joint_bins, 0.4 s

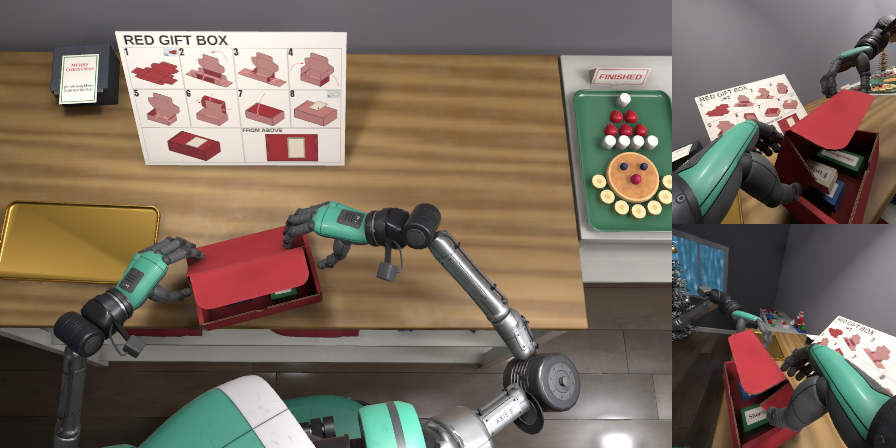R joints 36 62 -19 119 112 -61 -12, 420 -122 1040, -16 54 -83, 59 73 36, 56, tips 15 11 125, 21 83 125, 4 82 125, -13 82 121, -27 85 109. L joints 8 29 0 136 62 -66 8, 426 91 990, 13 -58 -81, -81 40 -42, 56, tips 15 -11 124, 21 -82 126, 4 -82 125, -12 -83 121, -28 -85 109. Torso joints 242. Base. Camera 101 -121 2164, 31 -5 -95, -15 -99 0

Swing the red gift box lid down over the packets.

128 128 128 128 128 128 128 148 128 128 128 129 127 129 128 128 128 128 128 128 128 128 128 147 131 133 123 149 109 146 148 128 128 128 128 128 128 128 128 128 128 128 128 128 128 128 128 128 128 128
